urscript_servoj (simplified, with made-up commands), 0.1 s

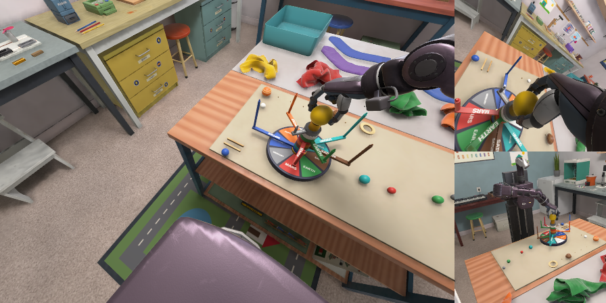R joints 112 28 -110 97 112 -43 -5, 501 31 199, 0 -1 -100, 38 93 -1, 46, tips 13 10 105, 20 69 105, 5 69 105, -8 34 54, -18 33 49. Torso joints 564. Base. Camera 107 39 514, 43 32 -85, 59 -80 0
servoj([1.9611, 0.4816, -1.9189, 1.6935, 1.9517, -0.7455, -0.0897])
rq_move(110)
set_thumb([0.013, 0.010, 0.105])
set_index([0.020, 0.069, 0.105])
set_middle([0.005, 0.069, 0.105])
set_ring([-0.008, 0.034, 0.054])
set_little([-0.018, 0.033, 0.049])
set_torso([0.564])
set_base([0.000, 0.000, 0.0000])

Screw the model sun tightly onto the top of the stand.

servoj([2.1552, 0.4058, -2.1337, 1.8410, 1.6203, -0.6214, 0.6884])
rq_move(160)
set_thumb([0.013, 0.028, 0.103])
set_index([0.019, 0.059, 0.105])
set_middle([0.005, 0.059, 0.103])
set_ring([-0.008, 0.034, 0.052])
set_little([-0.017, 0.033, 0.047])
set_base([0.000, 0.000, -0.0004])
